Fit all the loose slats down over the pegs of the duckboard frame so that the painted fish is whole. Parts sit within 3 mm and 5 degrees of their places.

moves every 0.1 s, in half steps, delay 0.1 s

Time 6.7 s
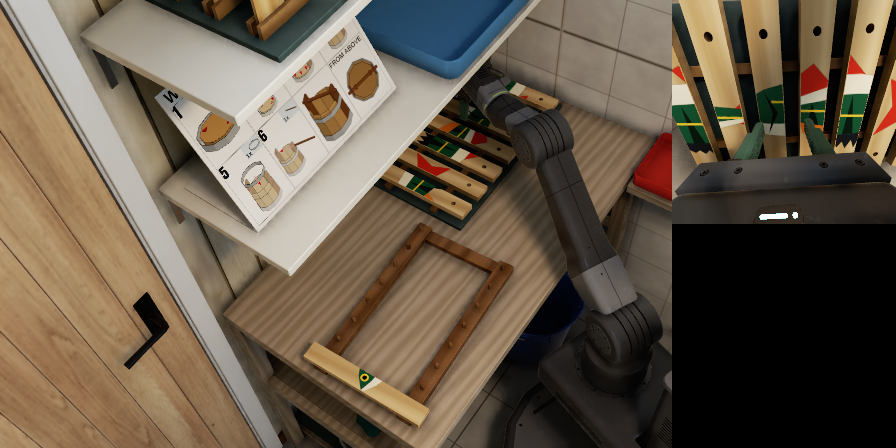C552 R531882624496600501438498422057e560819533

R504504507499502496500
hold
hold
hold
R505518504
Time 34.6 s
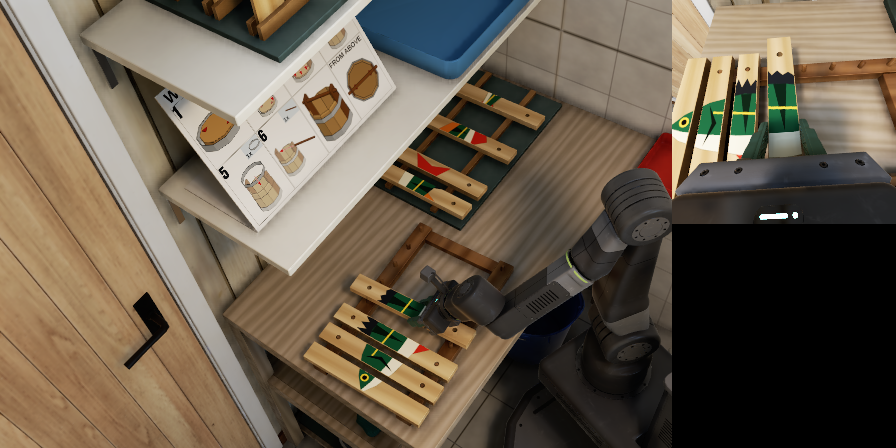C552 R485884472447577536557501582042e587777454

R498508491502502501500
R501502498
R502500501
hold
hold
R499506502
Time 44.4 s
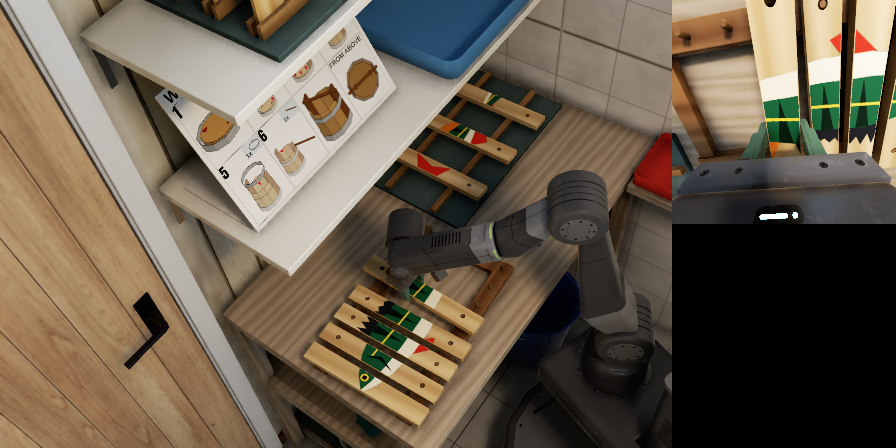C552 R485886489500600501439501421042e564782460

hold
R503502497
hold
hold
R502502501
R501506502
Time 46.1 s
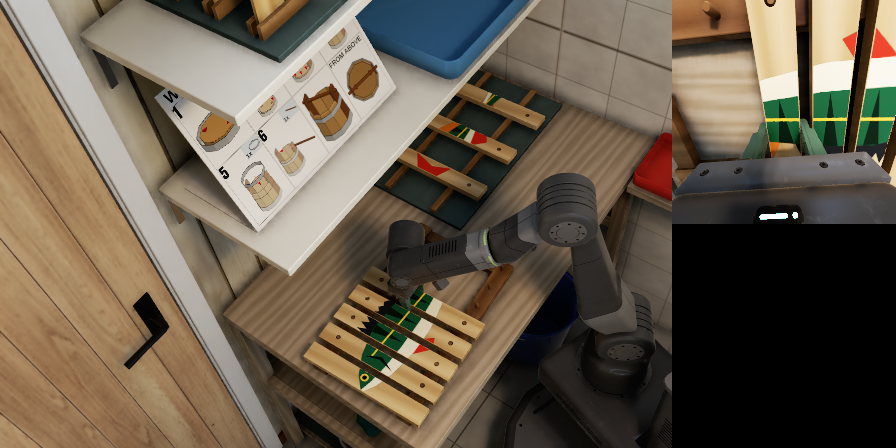C552 R484894489500600500441500419042e560783461

hold
hold
hold
hold
R502490501
R502476501
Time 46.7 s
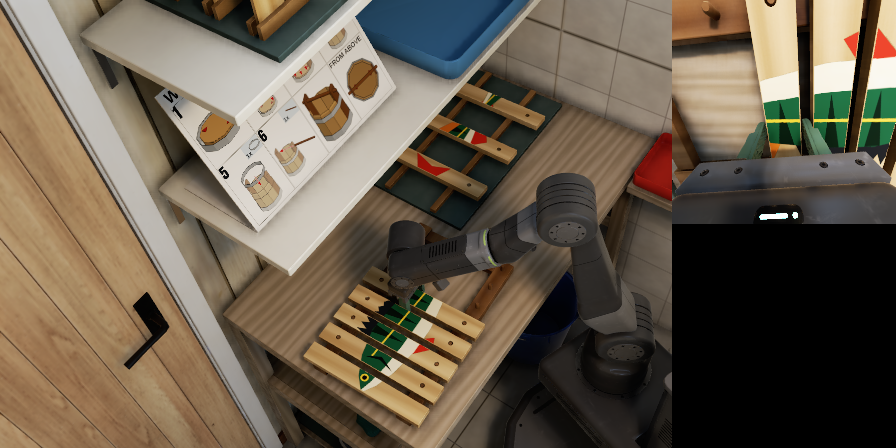C552 R484893489500600500441500419050e561783461

R502462501
R506454502500502500500
R511452513498510499500
R516456531497522497507
R526470551495538495500
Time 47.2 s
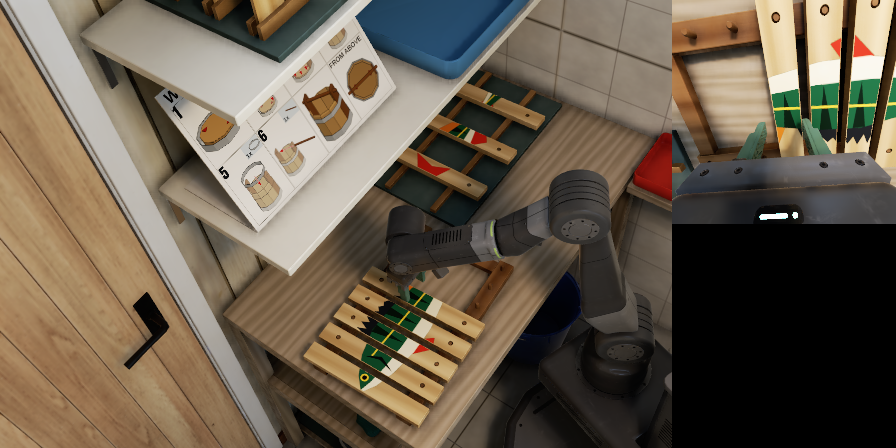C552 R486882492501600499434500425050e566781461

R533484567493554494500
R540494580493564494500
R542498588491572495500
R544500591490576497500
R544502591490578499500
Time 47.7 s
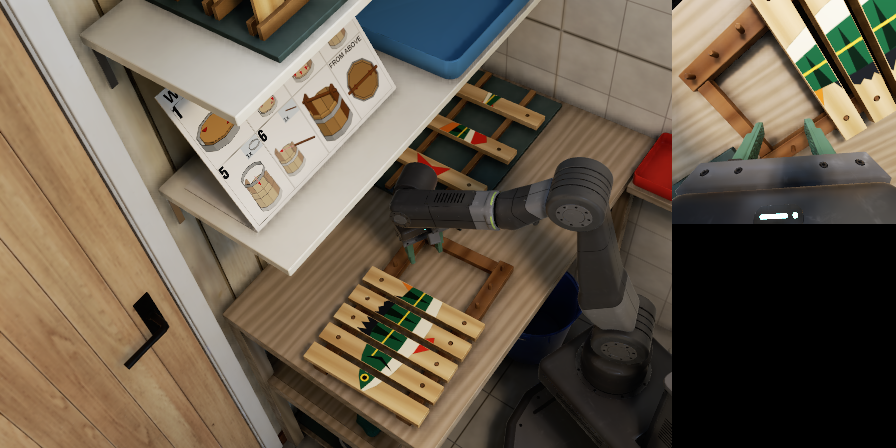C552 R496879514502599489403499477057e567782470

R542502590489580501500
R541500592489582503500
R539500594490584506500
R538500595492584508500
R538500595491584510500
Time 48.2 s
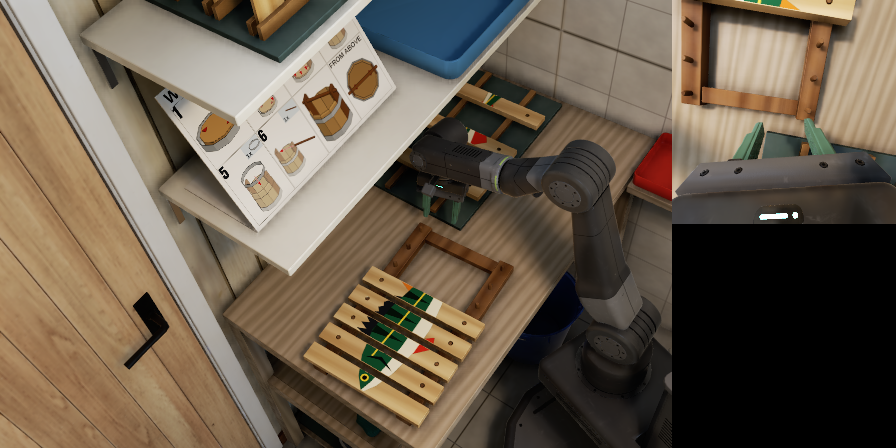C552 R506879540486597483415497553057e569783481

R538500597493584511500
R538500597495584511500
R537500599494582513500
R539500600494582515500
R540500602496580515500
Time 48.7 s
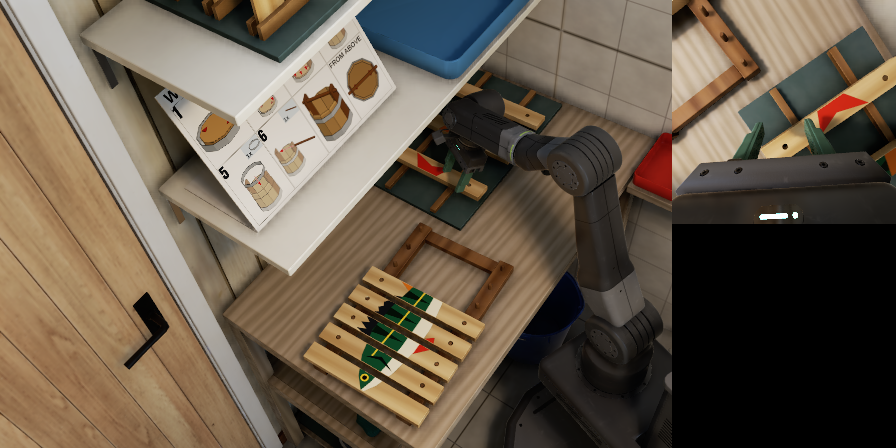C552 R516879567465594496480496598057e574785490

R540500602498576516500
R541500600500574516500
R541504598502568517500
R541506592504560516500
R537512578503550513500
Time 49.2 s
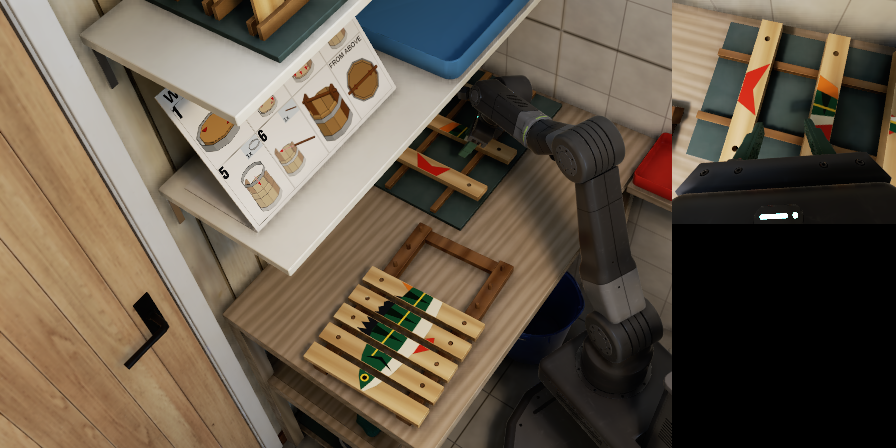C552 R527880595457587523545499589057e577787498

R527512559504540509500
R517510536503526505500
R510508517503512503500
R506504508502504501500
hold
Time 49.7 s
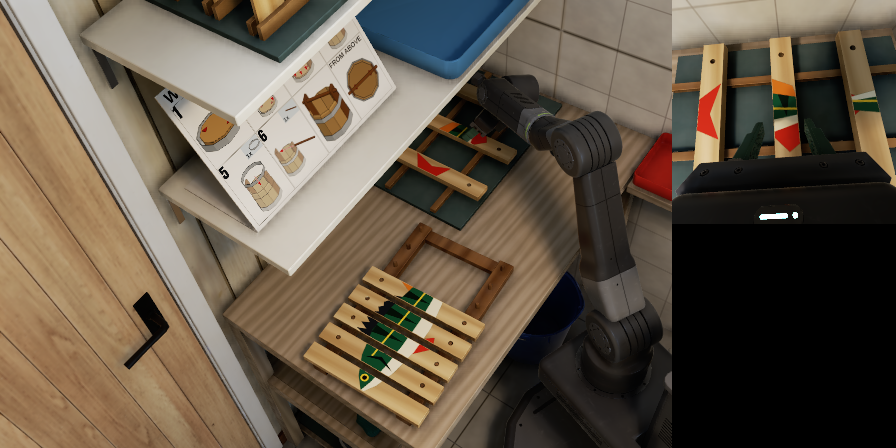C552 R531882604459585534563500577057e577789502

hold
hold
R497508503
R491516510
R491524510
R496528507
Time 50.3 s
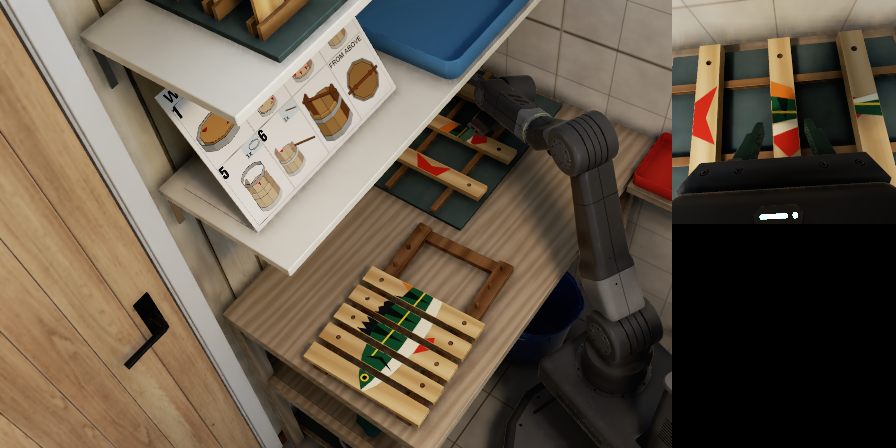C552 R529885606459585533563500577057e575791505

R499532504
R502536501500502500500
R502530499
R502518499
R504510499
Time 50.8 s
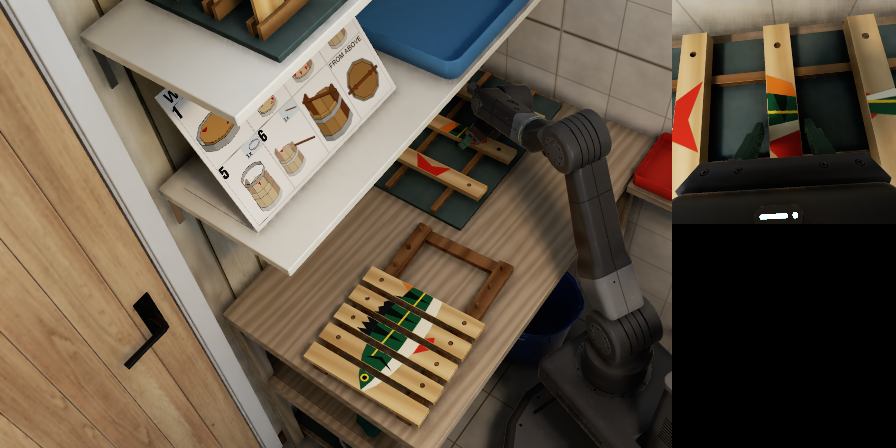C552 R528892606459585534564500577057e574793508

hold
hold
R502500499500500500472
hold
hold
hold
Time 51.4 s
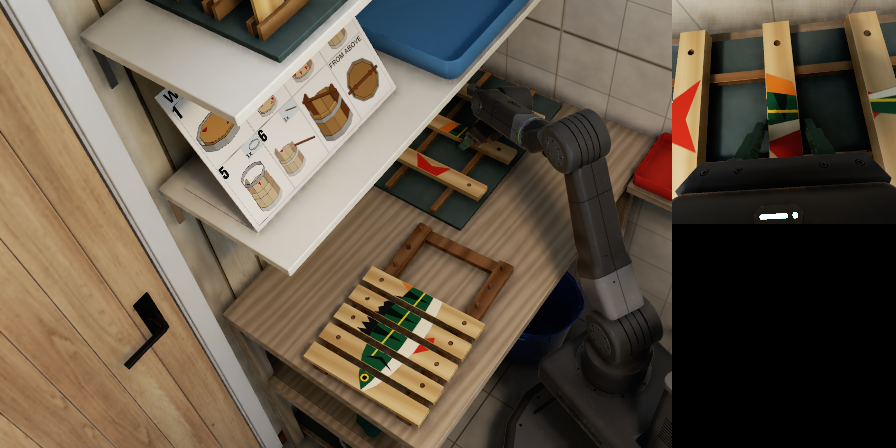C552 R529892606459585534564500577042e573793508

hold
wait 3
R504492499
R504480499
R502464499
R502454494
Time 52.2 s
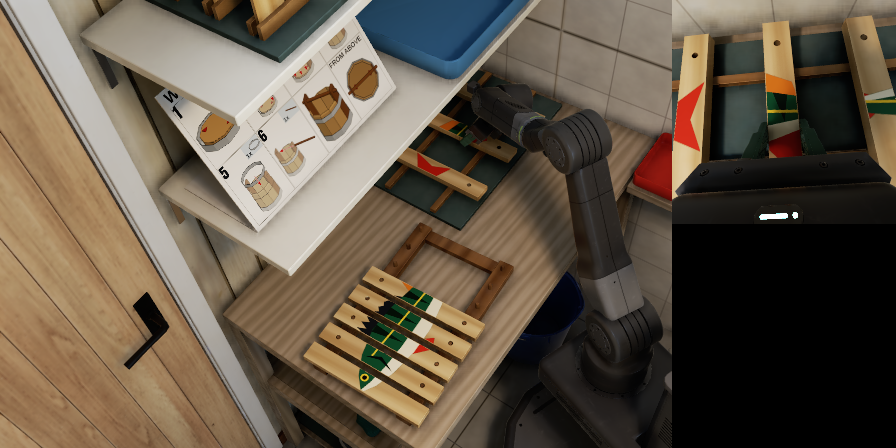C552 R529888606459585534564500577042e574792506

R498452479
R493458457502500499500
R487472428501500498500
R479486401497500497500
R476496383495500495500
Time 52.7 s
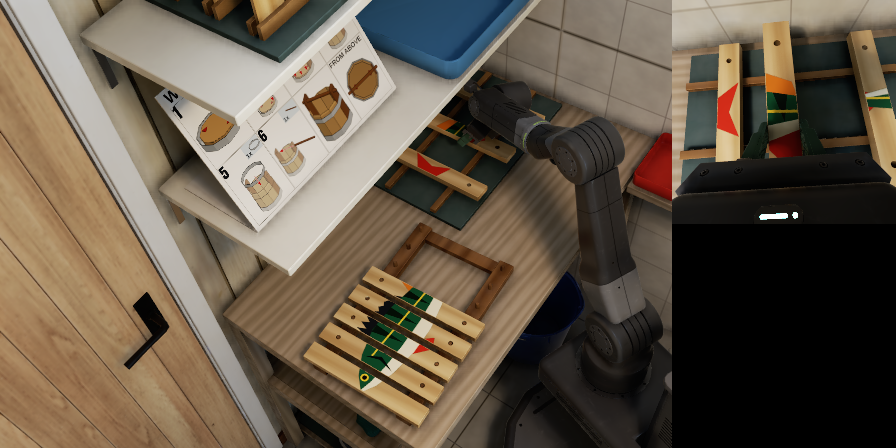C552 R525879591461586534564499577042e577785492

R475500373497502495500
R474500368499502496500
R474500368501500496500
R472500368
R472500368502500501500
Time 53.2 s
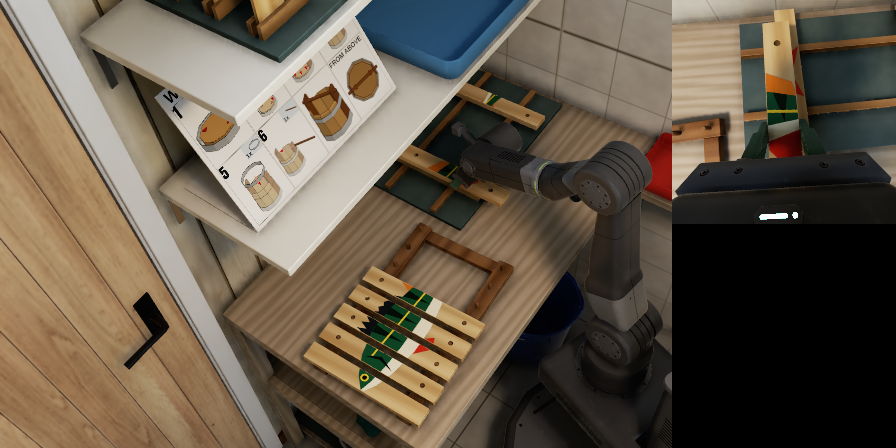C552 R516879555465587534565496576042e584778469

R472502368504498501500
R470502367503496503500
R469502369500494506500
R469506371498492508500
R470512374495492509500
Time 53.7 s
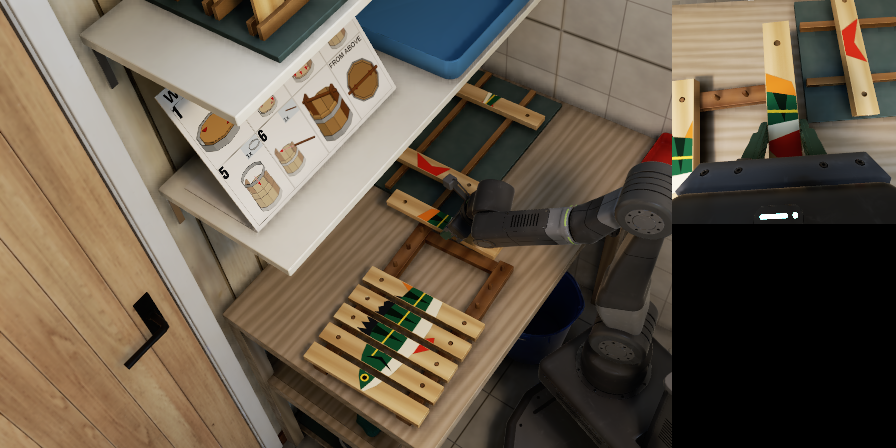C552 R507880520462585535562496578042e596777456

R473520379496492507500
R480524397495494505500
R487526420496496501500
R491520448
R495514472500500500500
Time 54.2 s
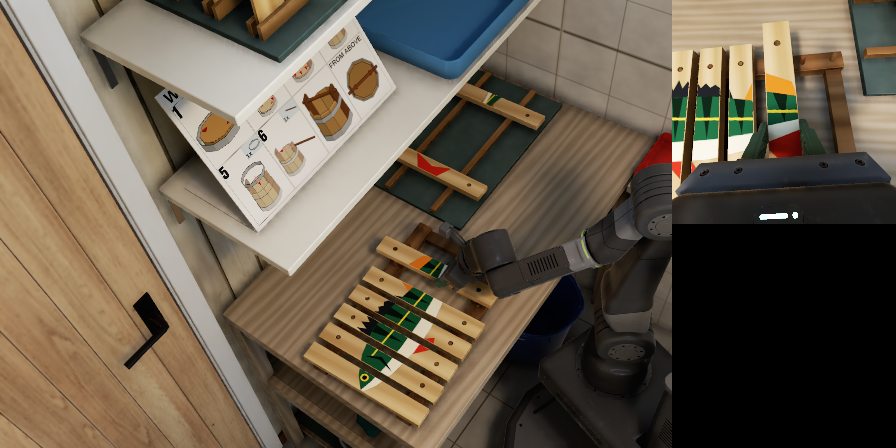C552 R502885495458585531559500581042e598777456

hold
R503502497
hold
hold
R502504501
R500510500
